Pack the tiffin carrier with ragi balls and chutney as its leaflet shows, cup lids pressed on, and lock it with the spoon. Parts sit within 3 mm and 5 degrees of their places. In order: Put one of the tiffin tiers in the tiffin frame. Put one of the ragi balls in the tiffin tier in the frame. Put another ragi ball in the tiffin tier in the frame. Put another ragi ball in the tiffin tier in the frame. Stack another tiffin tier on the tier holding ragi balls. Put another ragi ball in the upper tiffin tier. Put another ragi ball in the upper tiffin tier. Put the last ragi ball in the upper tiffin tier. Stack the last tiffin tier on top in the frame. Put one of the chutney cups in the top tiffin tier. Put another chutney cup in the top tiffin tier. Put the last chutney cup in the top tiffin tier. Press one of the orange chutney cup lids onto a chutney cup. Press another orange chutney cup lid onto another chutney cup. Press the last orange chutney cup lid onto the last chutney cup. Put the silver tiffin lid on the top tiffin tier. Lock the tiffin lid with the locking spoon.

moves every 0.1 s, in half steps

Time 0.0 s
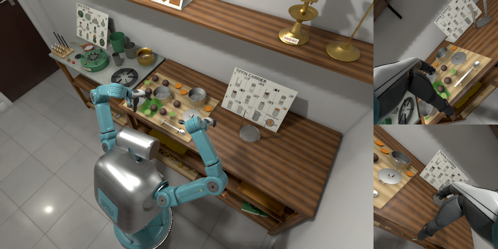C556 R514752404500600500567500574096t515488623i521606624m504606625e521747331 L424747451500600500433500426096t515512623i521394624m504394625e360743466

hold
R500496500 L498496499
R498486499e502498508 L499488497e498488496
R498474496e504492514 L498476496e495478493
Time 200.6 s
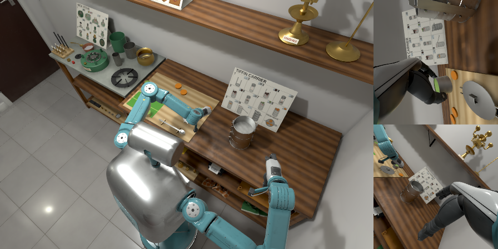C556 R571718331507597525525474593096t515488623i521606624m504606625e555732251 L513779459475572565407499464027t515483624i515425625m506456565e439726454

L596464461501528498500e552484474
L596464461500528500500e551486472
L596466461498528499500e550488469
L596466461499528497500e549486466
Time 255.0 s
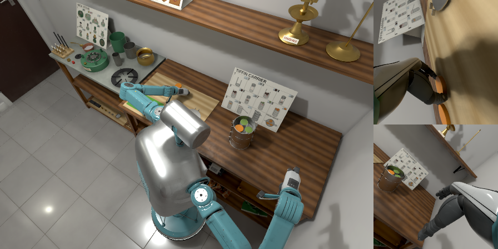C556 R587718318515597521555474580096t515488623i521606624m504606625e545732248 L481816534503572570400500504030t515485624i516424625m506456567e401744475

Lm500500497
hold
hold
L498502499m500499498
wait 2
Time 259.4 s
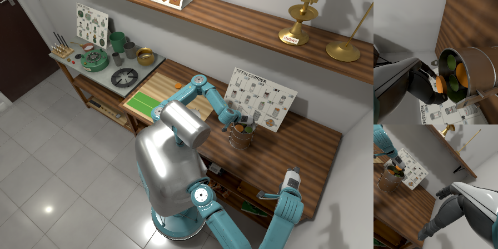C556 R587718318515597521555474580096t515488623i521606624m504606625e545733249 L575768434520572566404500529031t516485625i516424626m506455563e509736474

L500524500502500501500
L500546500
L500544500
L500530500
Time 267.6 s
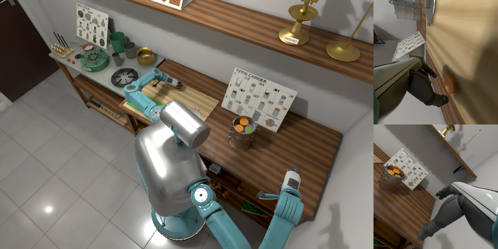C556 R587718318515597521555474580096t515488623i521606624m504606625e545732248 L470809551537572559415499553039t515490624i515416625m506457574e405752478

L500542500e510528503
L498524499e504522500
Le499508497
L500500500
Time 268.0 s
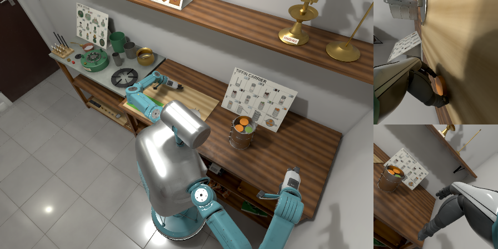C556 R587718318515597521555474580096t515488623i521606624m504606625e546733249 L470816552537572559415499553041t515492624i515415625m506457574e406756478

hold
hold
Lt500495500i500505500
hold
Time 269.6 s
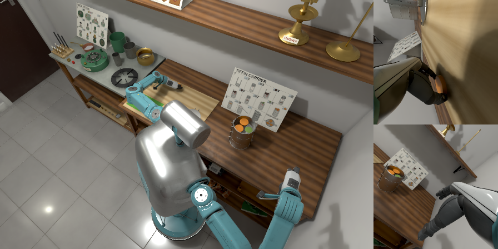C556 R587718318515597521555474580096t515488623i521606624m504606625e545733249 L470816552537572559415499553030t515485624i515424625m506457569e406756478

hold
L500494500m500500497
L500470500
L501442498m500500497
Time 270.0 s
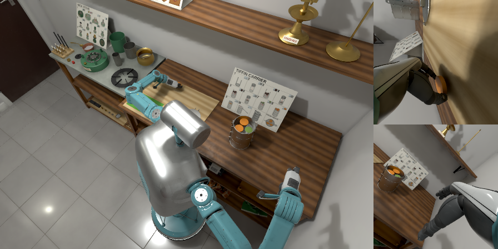C556 R587718318515597521555474580096t515488623i521606624m504606625e545733249 L470812552537572559415499553030t515485624i515424625m506457565e406755477

L510424487500504500500
L522422474500510500500
L539432453500520500500m500499499
L553442436500528500500
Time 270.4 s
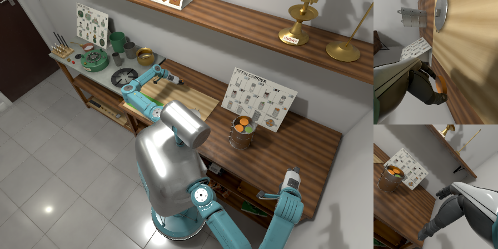C556 R587718318515597521555474580096t515488623i521606624m504606625e545733249 L476797544543572555421499562030t515485624i515424625m506456563e402750475

L563450428500530500500
L565452424498532499500
L565452424498532499500
L565452424500532500500
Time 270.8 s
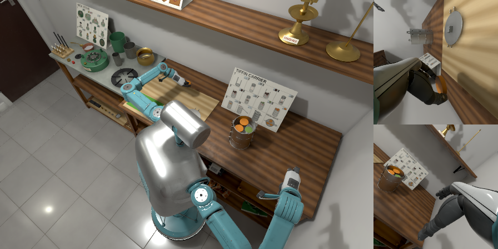C556 R587718318515597521555474580096t515488623i521606624m504606625e545733249 L488788530552572546435499576030t515485624i515424625m506456563e402748476

L565452424500532500500
L565454424498534499500
L565456424498534499500
L565456424498532499500
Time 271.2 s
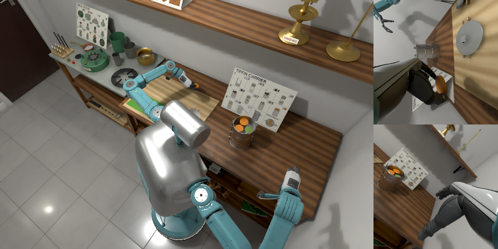C556 R587718318515597521555474580096t515488623i521606624m504606625e545733249 L504777511563572530457499590030t515485624i515424625m506456563e407745480

L567458423500532500500
L568462422500534500500
L568466422500534500500
L568468422498534499500
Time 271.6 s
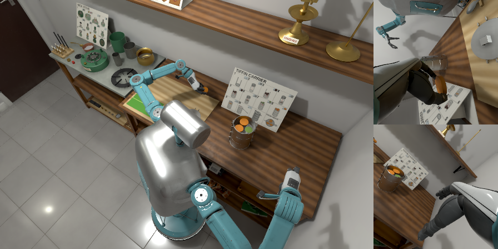C556 R587718318515597521555474580096t515488623i521606624m504606625e546733249 L518769494568572515480499598030t515485624i515424625m506456563e416742487

L569472420498534499500
L572476419499534497500
L572480419501534498500
L572482419500536500500e590474529
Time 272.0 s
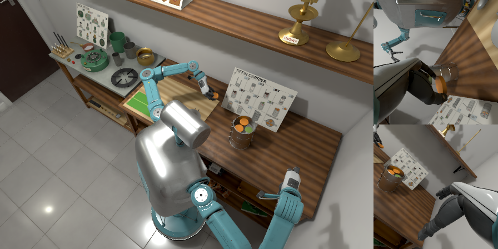C556 R587718318515597521555474580096t515488623i521606624m504606625e546733249 L533764476569572497505499600030t515485624i515424625m506456563e432738494

L572484419500536500500e596470521
L573488417498534499500e603470513
L573494417498534499500e605474505
L573496417500534500500
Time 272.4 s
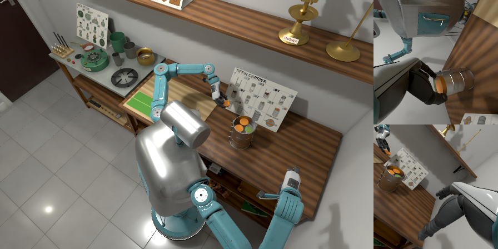C556 R587717318515597521555474580096t515488623i521606624m504606625e545733249 L548762458566572479530500595030t515485624i515424625m506456563e454731497

L573498417500534500500
L575500418501534498500
L576502417501536498500
L576502417500536500500e623514455
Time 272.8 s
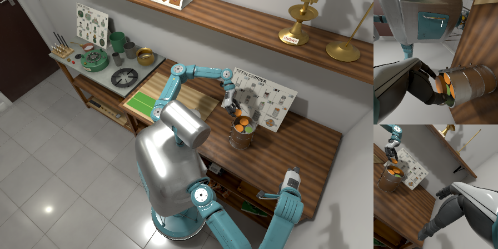C556 R587717318515597521555474580096t515488623i521606624m504606625e545733249 L564762440559572463554499584030t515485624i515424625m506456563e480730492

L576500417498534499500e623526444
L572504419498532499500e618532432
L558522436500526500500
L539536456501518498500
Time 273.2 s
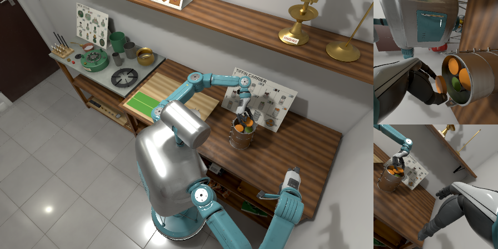C556 R587718318515597521555474580096t515488623i521606624m504606625e545733249 L577765424549572451571500571030t515485624i515424625m506456563e504735479

L519528479501508498500
L507510492
L500502500
hold
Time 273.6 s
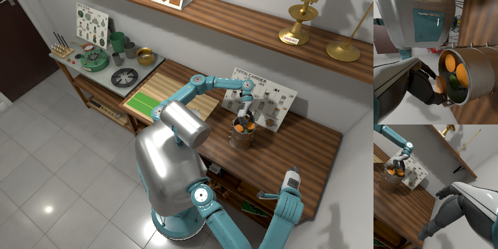C556 R587717318515597521555474580096t515488623i521606624m504606625e545733249 L578768422548572450572500569030t515485624i515424625m506456563e507737476

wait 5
L502498501
hold
hold
hold
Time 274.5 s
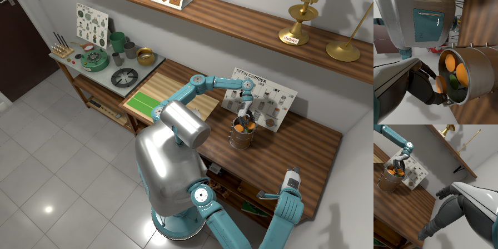C556 R587718318515597521555474580096t515488623i521606624m504606625e545733249 L579767422548572450572500569030t515485624i515424625m506456563e507737476

L501524498
L502546497
L501546498
L500530500
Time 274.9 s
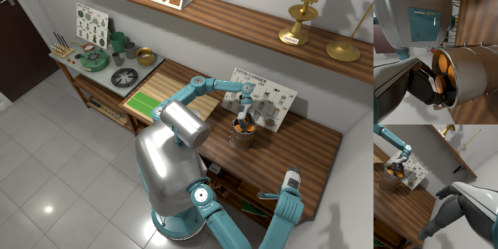C556 R587718318515597521555474580096t515488623i521606624m504606625e545733249 L579774422548572450572500569030t515485624i515424625m506456563e507741476

L500520500
L500516500
hold
L500502500
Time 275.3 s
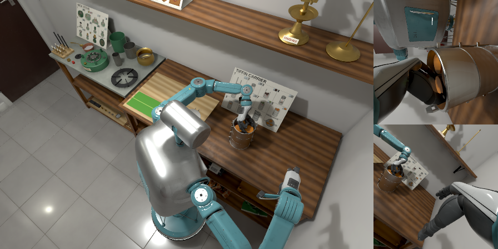C556 R587718318515597521555474580096t515488623i521606624m504606625e545733249 L579778422548572450572500569030t515485624i515424625m506456563e507743476

hold
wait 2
L500506500t502477496i502521496m500499500
L501510498t502475495i503523495
L501514498t502474494i503524494
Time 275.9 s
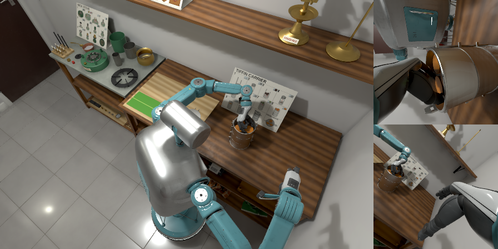C556 R587717318515597521555474580096t515488623i521606624m504606625e545733249 L579778422549572450572500569030t515485624i515424625m506455563e507743476

L500516500
Lt503475495
hold
L500506500
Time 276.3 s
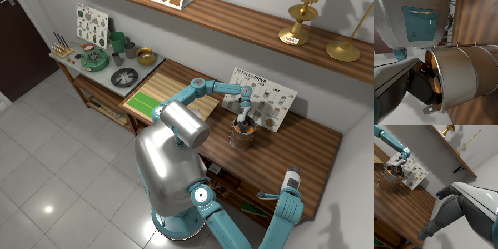C556 R587717318515597521555474580096t515488623i521606624m504606625e545733249 L579779422549571450572500569030t514484624i515424625m506455563e507744476

L500502500e503492499
hold
L500502500
hold
hold
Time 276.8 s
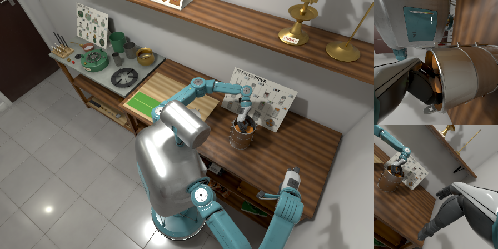C556 R587718318515597521555474580096t515488623i521606624m504606625e545733249 L579779422549572450572500569030t515485624i515424625m506455563e507743476

Lt501487498i501512498
Lt499500500i500501500
Lt500501500i500499500
Lt500501500i500499500
Lt500501500i500498500
Lt500502500i500498500
Lt501504500i501495500m500501504
Lt501502500i501496500m500500506
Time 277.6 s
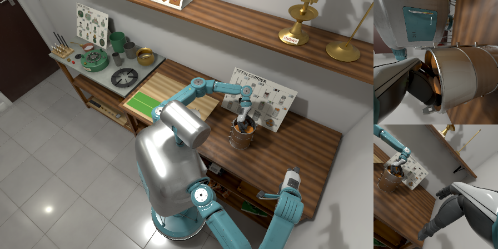C556 R587718318515597521555474580096t515488623i521606624m504606625e545733249 L579779422548572450572500569035t514488624i515421625m506455563e507743476

Li500498500m500500506
Lm500500506
Lm500501505
Lm500501504
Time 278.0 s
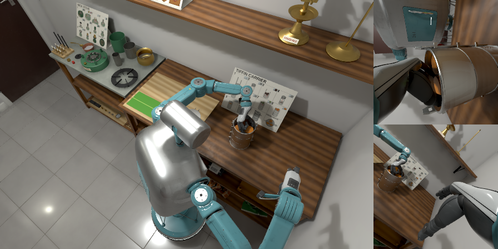C556 R587717318515597521555474580096t515488623i521606624m504606625e545733249 L579779422548572450572500569038t515489624i515418625m506456572e507743476

hold
Lt500499500
hold
L500498500
L500484500
L500466500
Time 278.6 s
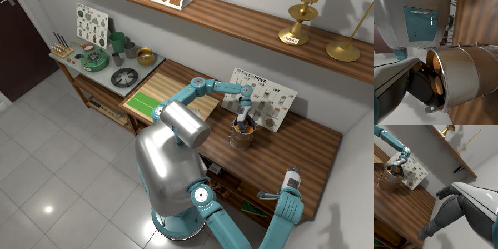C556 R587718318515597521555474580096t515488623i521606624m504606625e545733249 L579777422549572450572500569037t515489624i515418625m506456574e507743476

L498448496
L495440488
L492448458e505468496
L486462428
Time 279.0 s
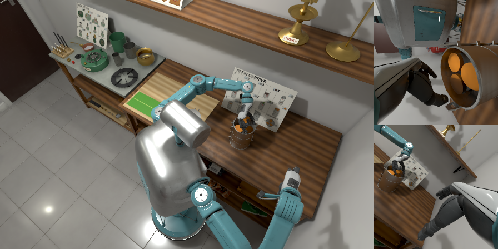C556 R587717318515597521555474580096t515488623i521606624m504606625e545732249 L577766416548572450572499569037t515489624i515418625m506456574e507737476

L486474420
L486482432
L492490461
L497496485
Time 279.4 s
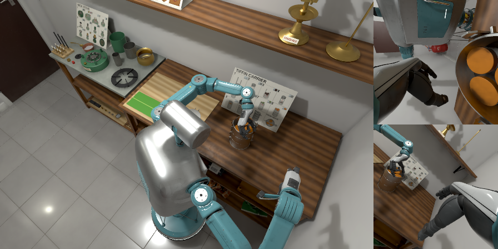C556 R587718318515597521555474580096t515488623i521606624m504606625e545732248 L575763404549572450572499569037t515489624i515418625m506456574e509735474

hold
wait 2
Lt500503501i501496501m500500505
Lt500510501i502488501m499495523
Lt500517500i505481500m498472544
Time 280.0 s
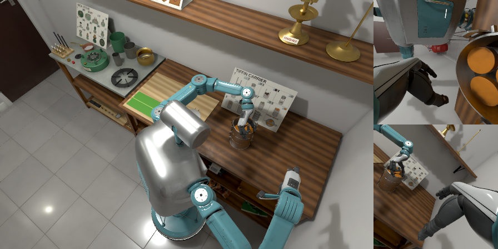C556 R587718318515597521555474580096t515488623i521606624m504606625e545732249 L575763404548572450572500569042t515492625i516413626m507457581e509735473

Lt500519498i505482498m497449544
Lt500514498i504488498m497448528
Lt500508498m501462508
Lm501481500
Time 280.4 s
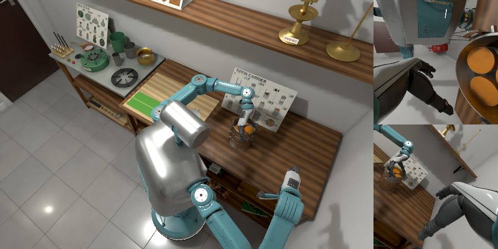C556 R587718318515597521555474580096t515488623i521606624m504606625e545732249 L575763404548572450572500569096t515511623i521394624m503402626e509735474

hold
Lm500496500
hold
R500498500 L500498500
R498490499e502494501 L498490499e503510495
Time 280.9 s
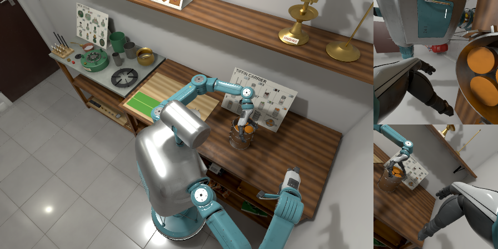C556 R587717318515597521555474580096t515488623i521606624m504606625e545732249 L575763404548572450572500569096t515512623i521394624m504393625e509735474

R498480499e500482500 L498478499e504518489
R498468499e498470499 L498466499e503512483
R498458499e497460501 L500458500501500498500e501498478
R497450501501500498500e499456502 L500452500e502488476
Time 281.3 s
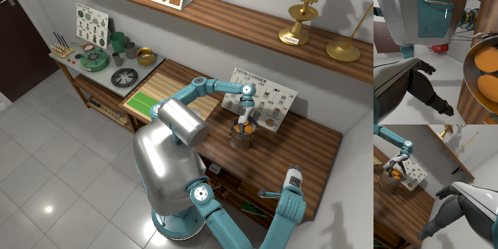C556 R586711318515596522555474580096t515488623i521606624m504606625e545727249 L575756404549572450572499569096t515512623i521394624m504393625e510737470

R498444499e509456508 L500444500e503482474
R500450500e508458507 L498450499e502476476
R502454501e502456504 L500454500e499470478
R500452500e501454503 L500452500e499466478
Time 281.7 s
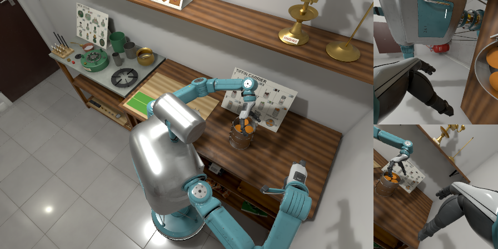C556 R586701318515596522555473579096t515488623i521606624m504606625e546717250 L575746404549572450572499569096t515512623i521394624m504393625e510732466

R500452500e501454503 L500452500e500464479
R500458500e497458501 L501458498e499464481
R500460500e499458502 L502460501e498464483
R500458500e502458504 L500456500e499464481
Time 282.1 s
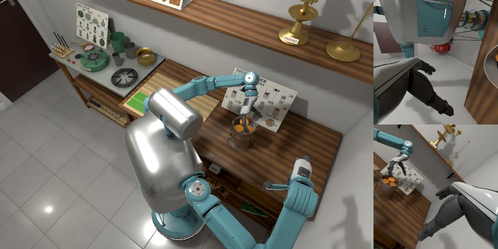C556 R586690318516596522554473579096t515488623i521606624m504606625e546708251 L575736404549572450572499569096t515512623i521394624m504393625e510724461

R500456500e502456504 L500456500e499462481
R500454500e499454502 L500456500e498460483
R502452501e501454505 L500454500e499458481
R502452501e503454506 L502452501e501458482
